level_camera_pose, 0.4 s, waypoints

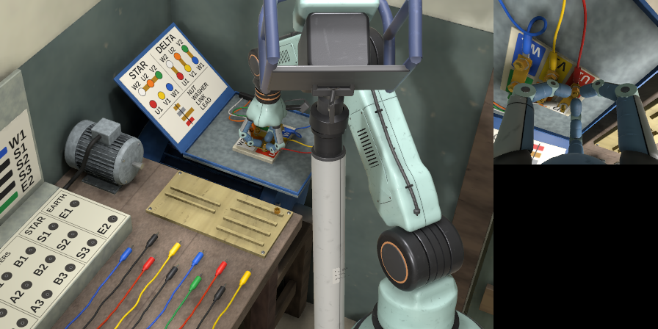R 65 1316 1509, -1 100 1, -42 1 -91, 15, tips 0 -16 133, 13 8 132, -14 8 133. Base. Camera 1344, 1 67 74, 100 -2 0
R516829627499600501458501409015t500500500i500500500m500500500 B500500500

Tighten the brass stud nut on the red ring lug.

R516829627499600501467501406013t500502500i498499500m502499500
